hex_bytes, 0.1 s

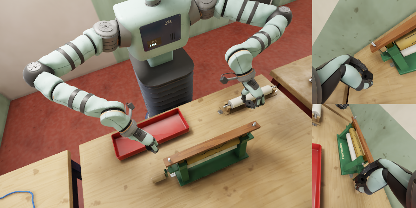R -116 623 267, 0 100 0, 85 -1 -52, 25, tips 13 21 104, 18 59 105, 3 59 105. L 291 618 422, 0 100 -1, -69 1 72, 25, tips 12 -21 104, 18 -57 105, 3 -59 105. Base. Camera 796, -12 80 59, 99 15 0

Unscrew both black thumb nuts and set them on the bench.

7F580C9207EE7F3816DE78008008008008008008008008007F580292A7F77FE814E1A800800800800800800800800800800800800
